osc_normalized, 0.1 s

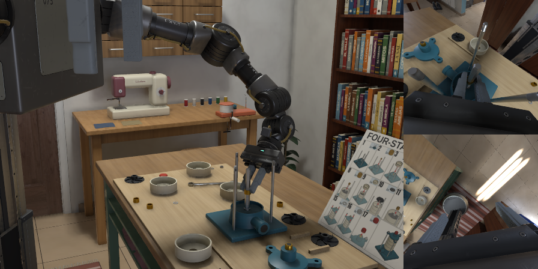R 425 -434 537, 0 0 -100, 0 -100 0, 110. L 497 262 127, -31 -70 -64, -91 41 0, 18. Base. Camera 622 -880 579, -21 94 -26, 98 22 0

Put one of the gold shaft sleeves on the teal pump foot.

[0.000, 0.000, 0.000, 0.000, 0.000, 0.000, -1.00, 0.000, 0.000, -0.064, 0.000, 0.000, 0.000, 0.71, 0.000, 0.000, 0.000]
